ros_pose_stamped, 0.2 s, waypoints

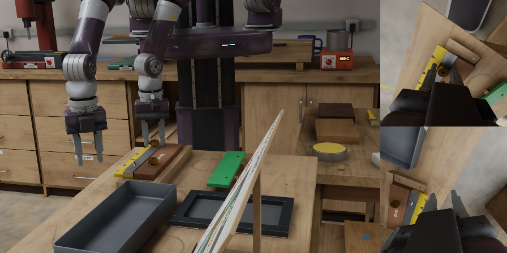R 564 -305 91, 0 0 -100, 34 -94 0, 38. L 348 -166 58, -1 0 -100, -5 100 1, 35. Base. Camera 1640 -26 478, -96 -3 -28, -1 100 -5
right_pose: {position: {x: 0.5643, y: -0.3049, z: 0.0913}, orientation: {x: -0.985, y: -0.170, z: 0.002, w: 0.001}}
right_gripper: {position: 0.0377}
left_pose: {position: {x: 0.3482, y: -0.1657, z: 0.0577}, orientation: {x: 0.025, y: -1.000, z: -0.003, w: 0.004}}
left_gripper: {position: 0.0352}
base: {forward: 0.0000, left: 0.0000, turn_left: 0.000}

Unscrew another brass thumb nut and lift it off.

right_pose: {position: {x: 0.5642, y: -0.3050, z: 0.0913}, orientation: {x: -0.985, y: -0.170, z: 0.002, w: 0.001}}
left_pose: {position: {x: 0.3478, y: -0.1662, z: 0.0577}, orientation: {x: -0.123, y: -0.992, z: -0.003, w: 0.004}}
left_gripper: {position: 0.0162}
base: {forward: -0.0001, left: 0.0000, turn_left: 0.000}
